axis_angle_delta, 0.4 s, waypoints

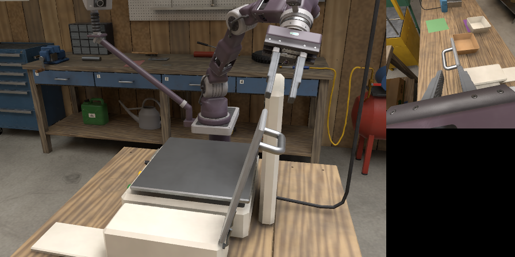R 674 242 379, 71 -12 -69, 0 -98 18, 35. Camera 1368 242 570, -90 -23 -36, -24 97 -2

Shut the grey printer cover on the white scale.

position: 3.4 2.1 -2.5; rotation: -0.15 -0.98 0.12 2.9
